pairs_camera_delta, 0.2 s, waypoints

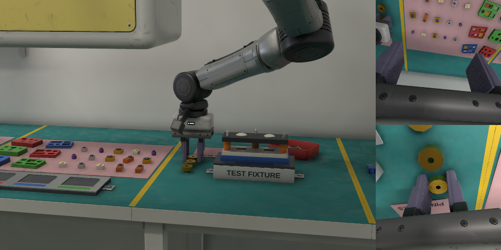R 13 75 1258, 0 98 22, -98 -4 18, 25. L -195 -186 1148, 0 98 22, -98 -4 18, 94. Base. Camera 369, 0 -97 -22

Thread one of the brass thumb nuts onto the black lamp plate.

R: position x=+0 y=-4 z=-1 rotation rx=-0.2 ry=-0.8 rz=-0.2 grip=-25 | L: position x=+0 y=+0 z=+0 | base forward=+0 left=+1 turn_left=+0.0
